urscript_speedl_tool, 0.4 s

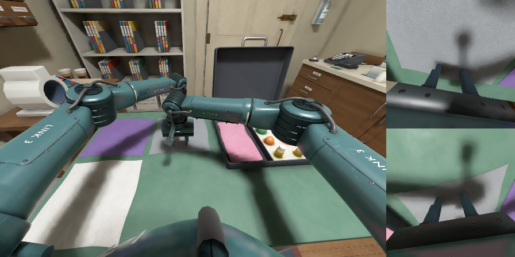R -56 396 379, -2 98 20, -100 -1 -4, 44. L -64 399 556, -1 98 20, -100 0 -5, 44. Base. Head 6 40. Camera 419, 0 65 76, 100 0 0

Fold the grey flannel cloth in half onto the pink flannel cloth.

speedl(in_tool([0.003, 0.000, 0.006, 0.00, 0.00, 0.00]), a=5) # right
rq_move(153) # right
speedl(in_tool([0.000, 0.000, 0.003, 0.00, 0.00, 0.00]), a=5) # left
rq_move(153) # left
set_base([0.000, 0.000, 0.000])
set_head([0.00, 0.00])
